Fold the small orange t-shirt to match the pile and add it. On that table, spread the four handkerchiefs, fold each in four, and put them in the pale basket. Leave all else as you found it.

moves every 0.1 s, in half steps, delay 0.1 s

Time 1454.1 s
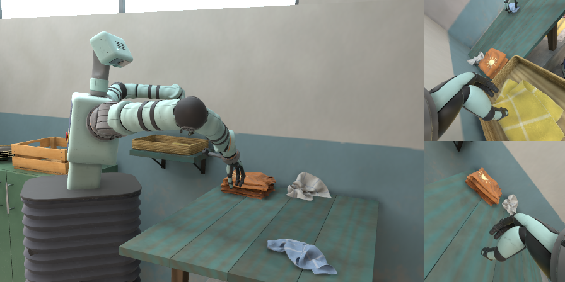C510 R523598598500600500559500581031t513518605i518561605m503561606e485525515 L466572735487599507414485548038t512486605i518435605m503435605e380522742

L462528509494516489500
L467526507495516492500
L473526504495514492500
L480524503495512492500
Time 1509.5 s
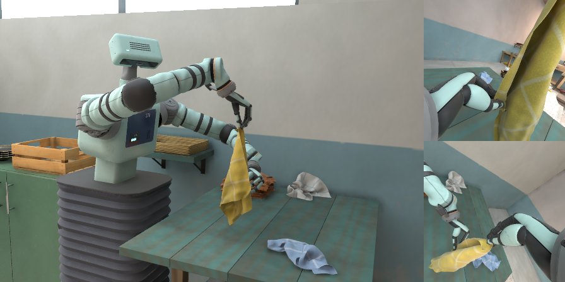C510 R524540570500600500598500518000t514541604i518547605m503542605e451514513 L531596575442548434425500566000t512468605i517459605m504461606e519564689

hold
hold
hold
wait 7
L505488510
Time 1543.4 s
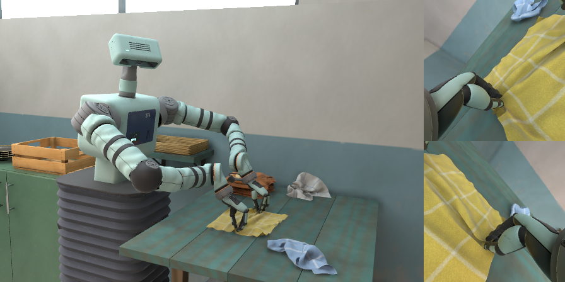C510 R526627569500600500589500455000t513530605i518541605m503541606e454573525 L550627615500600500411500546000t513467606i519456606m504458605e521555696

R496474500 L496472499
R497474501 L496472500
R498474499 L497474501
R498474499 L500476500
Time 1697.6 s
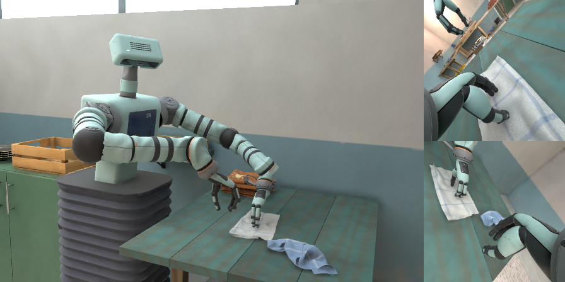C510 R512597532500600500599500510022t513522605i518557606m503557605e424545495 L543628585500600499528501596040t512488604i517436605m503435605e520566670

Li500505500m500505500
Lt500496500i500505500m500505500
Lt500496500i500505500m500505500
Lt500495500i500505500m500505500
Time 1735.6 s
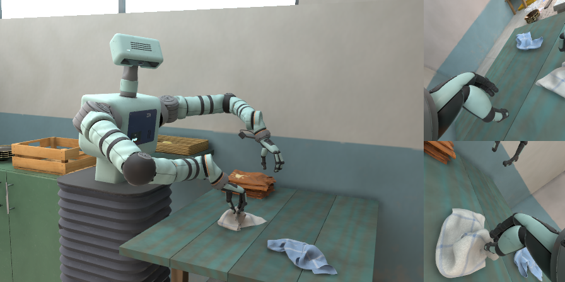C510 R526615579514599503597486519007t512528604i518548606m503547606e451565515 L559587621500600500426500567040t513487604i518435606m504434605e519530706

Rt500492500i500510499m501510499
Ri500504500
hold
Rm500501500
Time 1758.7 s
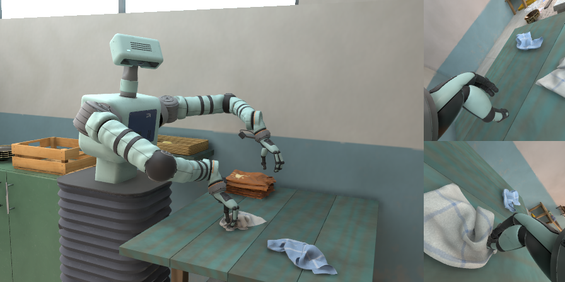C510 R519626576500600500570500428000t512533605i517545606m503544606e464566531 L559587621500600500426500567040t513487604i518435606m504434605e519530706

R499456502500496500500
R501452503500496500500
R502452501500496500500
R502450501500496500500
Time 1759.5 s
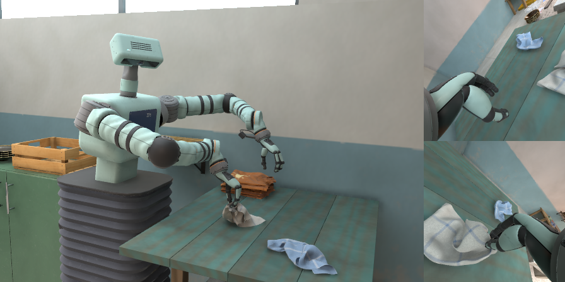C510 R521606576500600500574500433000t512533605i517545606m503544606e466553527 L559587621500600500426500567040t513487604i518435606m504434605e519530706

R501446498500494500500
R501446498500494500500
R501444496500494500500
R501444496500494500500
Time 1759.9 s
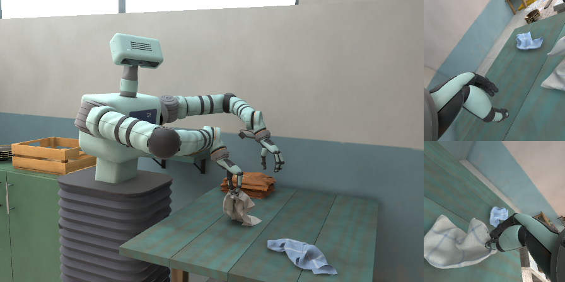C510 R521594576501600500577499436000t512533605i517545606m503544606e466546525 L559587621500600500426500567040t513487604i518435606m504434605e519530706

R501442496500494500500
R502442494500494500500
R502442494500494500500
R502442494499494502500
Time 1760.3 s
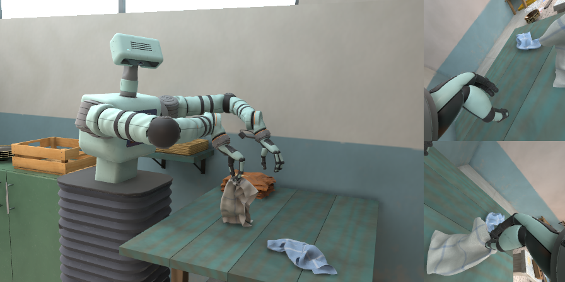C510 R522582575501600500580499440000t512533605i517545606m503544606e466538524 L559587621500600500426500567040t513487604i518435606m504434605e519530707

R502440494499494502500
R503438493500494500500e497476497
R503438493500494500500
R503438493500494500500
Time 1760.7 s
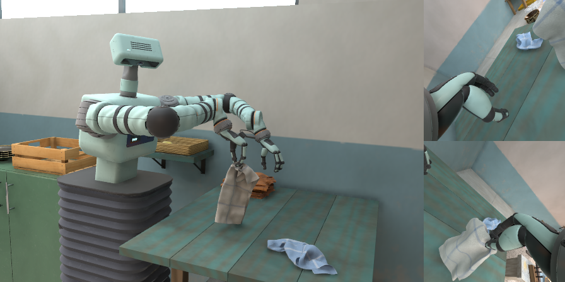C510 R524569573500600500583500444000t512533605i517545606m503544606e465531523 L559587621500600500426500567040t513487604i518435606m504434605e519530707

R504436491500494500500
R504434491500494500500
R504436491501494498500
R504434491501494498500e497480501
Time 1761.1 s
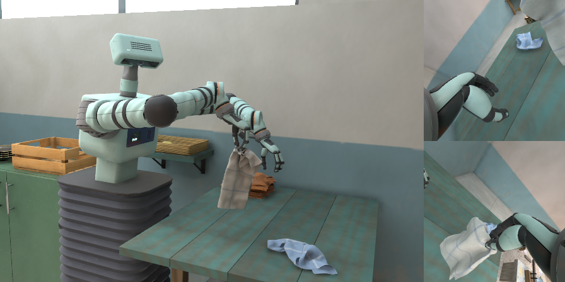C510 R525555572500600500586500448000t512533605i517545606m503544606e464523522 L559587621500600500426500567040t513487604i518435606m504434605e519530707

R502436490500496500500
R502448490500496500500
R500460494
R499478497500498500500
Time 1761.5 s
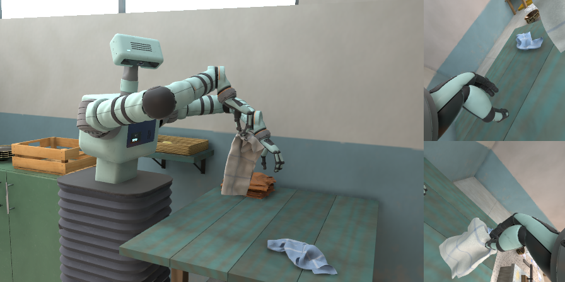C510 R526544570500600500587500451000t512533605i517545606m503544606e463518522 L559587621500600500426500567040t513487604i518435606m504434605e519530707

hold
hold
R496498499
hold
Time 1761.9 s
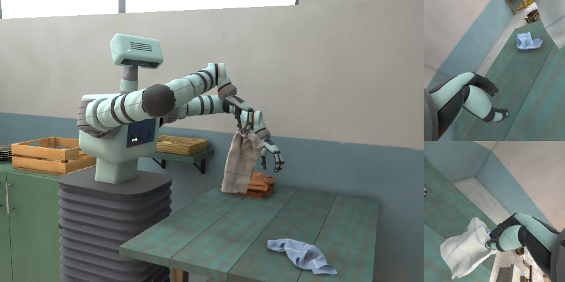C510 R526543570500600500587500451000t512533605i517545606m503544606e463518523 L559587621500600500426500567040t513487604i518435606m504434605e519530707

R496498499
hold
R496498499
hold
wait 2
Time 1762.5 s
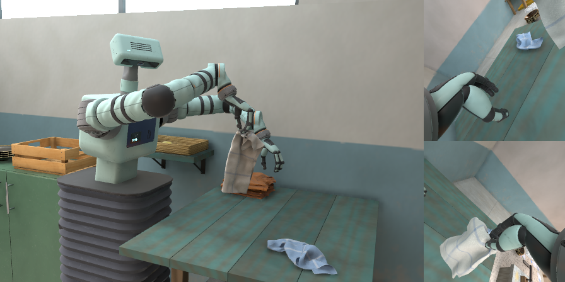C510 R526543570500600500587500451000t512533605i517545606m503544606e462518522 L559587621500600500426500567040t513487604i518435606m504434605e519530707

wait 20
R495496496500494500500 L496490499495498502500t500499500i500501500
R495496492500486500500 L493480497489496506500t500494500i500504500m500502500
R494496489501480498500 L490472494483492511500t500499500i500501500
R492498486500474500500 L488468491480490514500m500501500
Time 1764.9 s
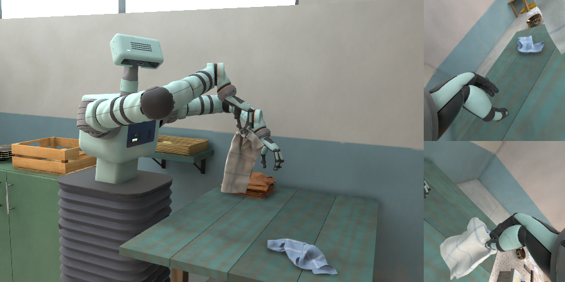C510 R526543568500600500592500460000t512533605i517545606m503544606e461521520 L558584620496600492424502565035t513484604i518437606m504436605e518530708

R492498486500470500500 L487466490478492513500
R494498487500470500500e493542484 L485466488476492512500
R494498487500472500500e494540487 L484466487477490515500
R494498489500472500500e494534489 L484466487477490515500
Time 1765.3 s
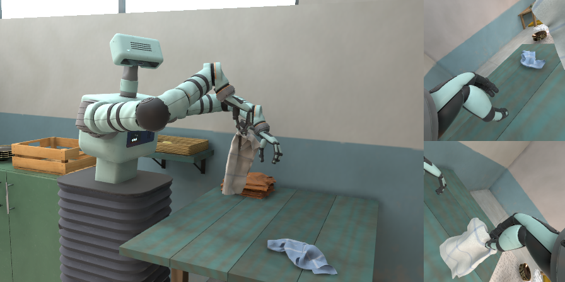C510 R525543565500600500598500482000t512533605i517545606m503544606e459529516 L555577617486596474419504558037t513486604i518436606m504436605e517528712

R494498487500472500500 L482468485477492515500
R494496487500470500500 L481470484477492515500
R492496486500470500500 L479470481475490514500
R492498486500472500500 L479470481475490514500
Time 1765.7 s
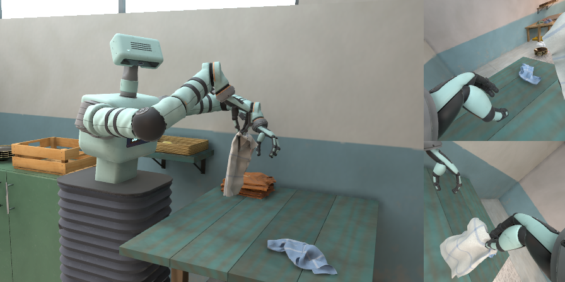C510 R524543562500600500600500505000t512533605i517545606m503544606e457535513 L551570612479587456414505551037t513486604i518436606m504436605e515528714

R494498489500472500500 L478470481478492513500
R494498489500472500500 L478470481477494515500e499500502
R495498490500472500500 L478470479475496514500
R496498488500474500500 L477472476475496514500
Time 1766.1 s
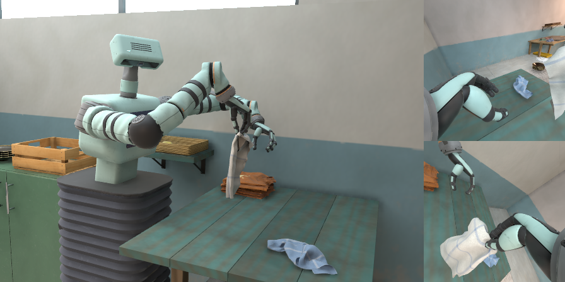C510 R524543560500600500596500526000t512533605i517545606m503544606e456540512 L547564607473575440411504546037t513486604i518436606m504436605e515528715

R494496489500474500500 L474472473475498514500
R494496489500474500500 L470472471475498514500
R494496489500474500500 L469474469477498515500
R494498489500474500500 L470474467477498515500
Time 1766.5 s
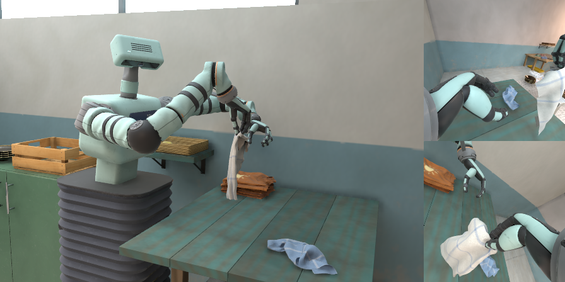C510 R523543557500600500589500545000t512533605i517545606m503544606e455542511 L541557601466560427410503543037t513486604i518436606m504436605e515531714

R496498488500474500500e503516508 L468476466475498514500
R495498490500474500500 L468476466475498514500
R495498492500478500500 L472480472480498512500
R496498494500486500500 L480486479486498508500
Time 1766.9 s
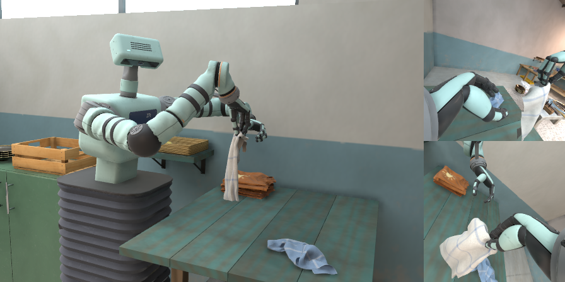C510 R522543555500600500579500562000t512533605i517545606m503544606e455544512 L535552593462543418409500542037t513486604i518436606m504436605e517537712

L489490489492498503500
R498496499500498500500
hold
hold
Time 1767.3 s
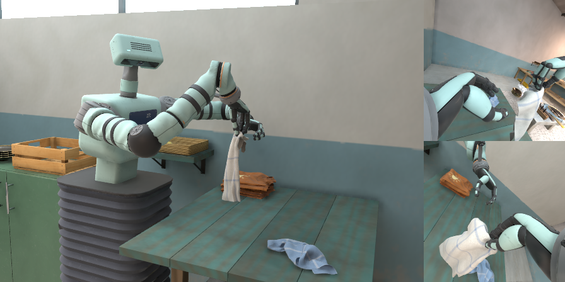C510 R522543555500600500577500564000t512533605i517545606m503544606e455544512 L534551592462539416409500541037t513486604i518436606m504436605e518539711

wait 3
R497496501
hold
hold
R497498501
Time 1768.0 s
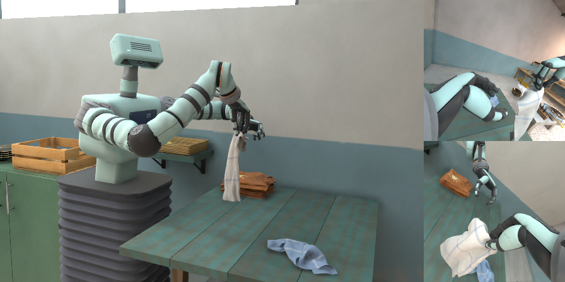C510 R522543555500600500577500564000t512533605i517545606m503544606e455544512 L534551592462539416409500541037t513486604i518436606m504436605e518539711

hold
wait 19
L492500488t500503500i500496500m500496500
L487502473
L481504460
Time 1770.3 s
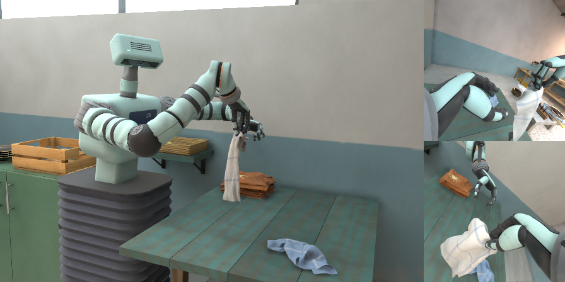C510 R522543555500600500577500564000t512533605i517545606m503544606e455544512 L533552589462539416409500541042t512487604i518433606m504433605e519541708

L479506455i500499500
L480508458
L480508462
L482508469
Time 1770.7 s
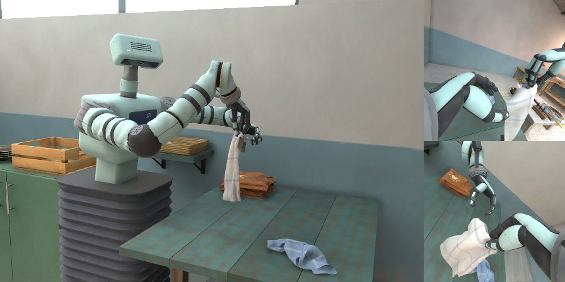C510 R523543555500600500577500564000t512533605i517545606m503544606e455544512 L529554579462539416409500541044t512488604i518432606m504432605e522548699

L484508475
L486506475
L487506478
L488506480
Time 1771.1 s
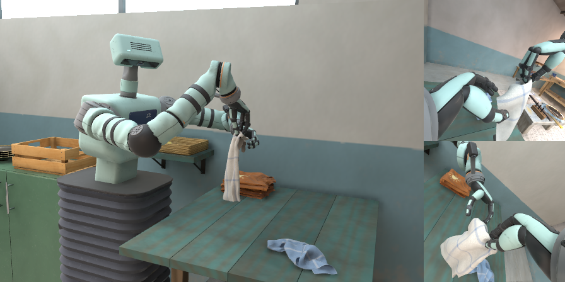C510 R522543555500600500577500564000t512533605i517545606m503544606e455544512 L526556574462539416409500541044t512488604i518432606m504432605e523552693

L491506486
L493504491
L495502496
hold
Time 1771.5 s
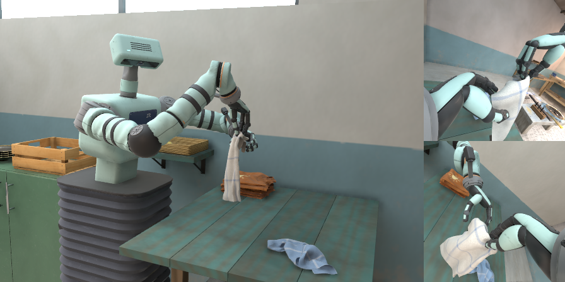C510 R522543555500600500577500564000t512533605i517545606m503544606e455544512 L525558571463539416409500541044t512488604i518432606m504432605e523554690

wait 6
Lt500495500i500505500m500505500
hold
Lt500495500i500505500m500505500
Lt500496500i500506500m500505500
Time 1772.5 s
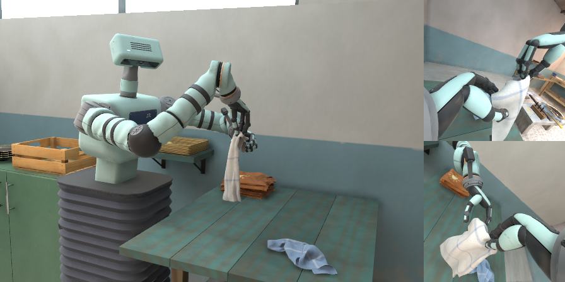C510 R522543555500600500577500564000t512533605i517545606m503544606e455544512 L525558571463539416409500541036t513485604i518436606m504436605e523554690

Lt500496500i500506500m500505500
Li500506500m500505500
Lt500496500i500506500m500505500
Lt500496500i500506500m500505500
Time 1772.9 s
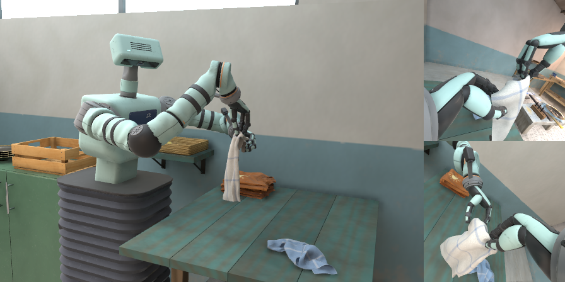C510 R522543555500600500577500564000t512533605i517545606m503544606e455544512 L525558571463539416409500541026t513481604i518444606m504442605e523554690

Lt500496500i500506500m500505500
Lt500496500i500506500m500505500
Lt500496500i500507500m500505500
Lt500496500i500507500m500505500
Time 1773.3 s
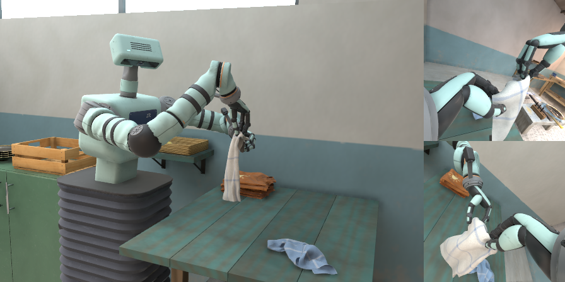C510 R522543555500600500577500564000t512533605i517545606m503544606e455544512 L525558571463539416409500541014t513476604i518451606m504449605e523554690

Lt500496500i500507499m500505500
Lt500495500i500508498m500505500
Lt500495500m500505500
Lt500495500m500506500
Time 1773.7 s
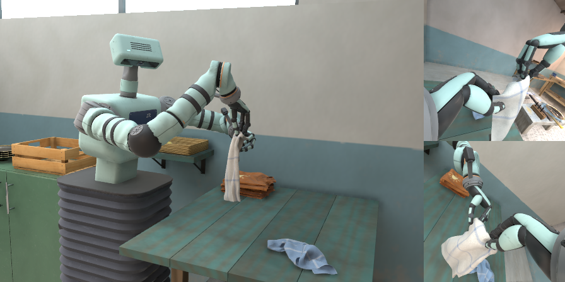C510 R522543555500600500577500564000t512533605i517545606m503544606e455544512 L525558571463539416409500541002t513472605i518459605m504455606e523554690

Lt500494500m500506500
Lt500493500m500505500
Lt500494499m500502499
Lt500491497i499506498m500503498
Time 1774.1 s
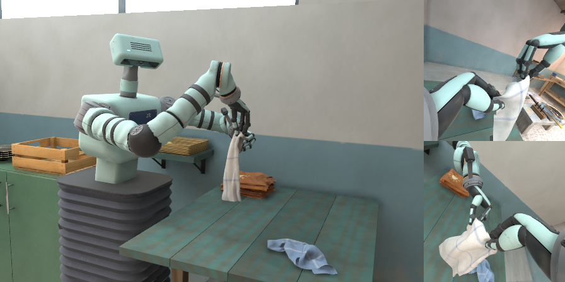C510 R522543555500600500577500564000t512533605i517545606m503544606e455544512 L525558571463539416409500541000t513470606i519459605m504460606e523554690

Lt501487495i498509496m500505497
hold
hold
hold
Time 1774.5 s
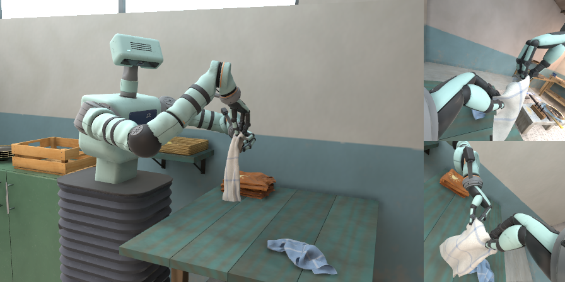C510 R522543555500600500577500564000t512533605i517545606m503544606e455544512 L525558571463539416409500541000t512470605i518459605m503461605e523554690

hold
hold
hold
hold
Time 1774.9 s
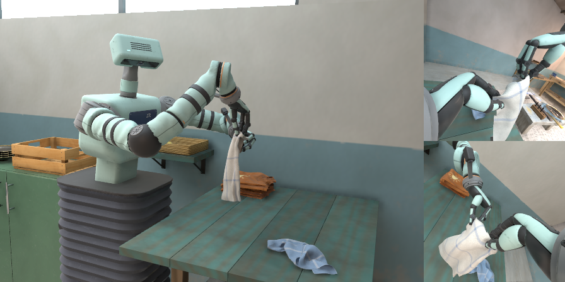C510 R522543555500600500577500564000t512533605i517545606m503544606e455544512 L525558571463539416409500541000t512470605i518459605m503461605e523554690

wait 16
Rt501510497i500495498m500498498
Rt501500499i501503500m500506500
Rt500488500i501513500m500513500
Rt500483500i500515500m500516500
Rt500485500i500513500
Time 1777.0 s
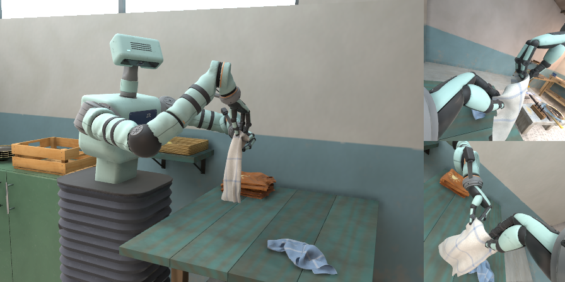C510 R522543555500600500577500564011t513528605i518552606m503553606e455544512 L525558571463539416409500541000t512470605i518459605m503461605e523554690

Rt500492499
Ri500502500
hold
hold
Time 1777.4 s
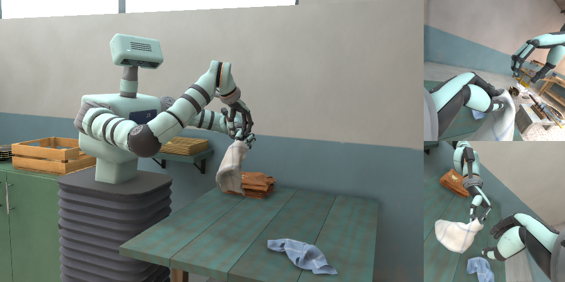C510 R522543555500600500577500564031t513517604i518562606m503561606e455544512 L525558571463539416409500541000t512470605i518459605m503461605e523554690

hold
hold
hold
hold
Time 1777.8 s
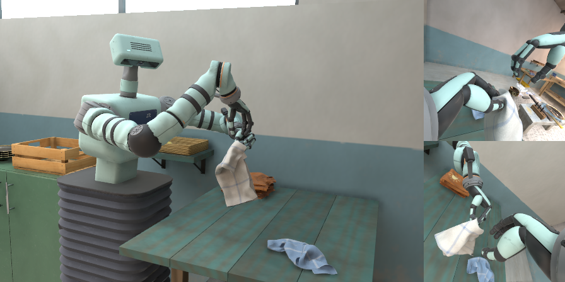C510 R522543555500600500577500564032t513517604i518562606m503562606e455544512 L525558571463539416409500541000t512470605i518459605m503461605e523554690

hold
hold
hold
hold
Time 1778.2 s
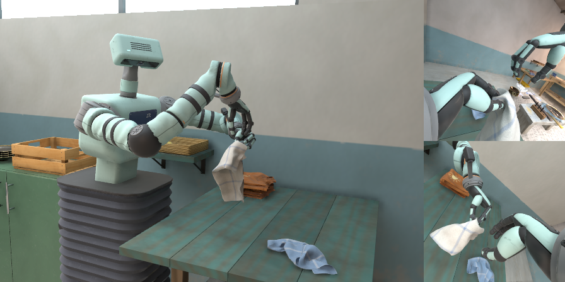C510 R522543555500600500577500564032t513517604i518562606m503562606e455544512 L525558571463539416409500541000t512470605i518459605m503461605e523554690

hold
hold
hold
hold
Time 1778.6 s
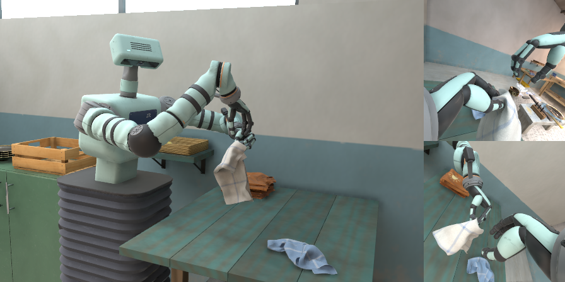C510 R522543555500600500577500564032t513517604i518562606m503562606e455544512 L525558571463539416409500541000t512470605i518459605m503461605e523554690

hold
hold
hold
hold
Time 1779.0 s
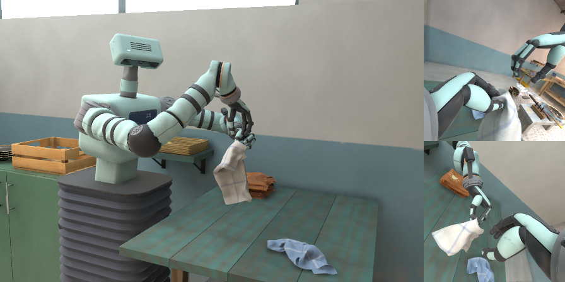C510 R522543555500600500577500564032t513517604i518562606m503562606e455544512 L525558571463539416409500541000t512470605i518459605m503461605e523554690

hold
hold
R494490493500506500500 L499496504
R489482483500514500500 L500496506
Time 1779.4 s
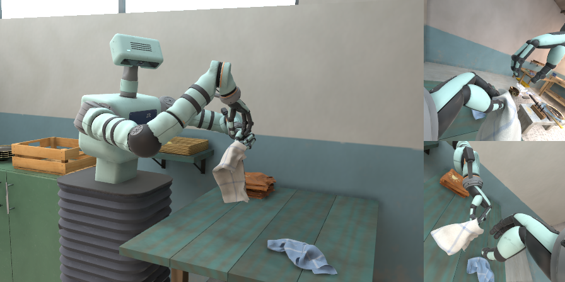C510 R522543554500600500577500563032t513517604i518562606m503562606e455544512 L525558571463539416409500541000t512470605i518459605m503461605e523554690

R484476475500522500500 L499496508
R483476467500528500500 L501494509
R483482467504528501500 L501492509503500499500
R484490470508526501500 L501490509505500498500e504470506
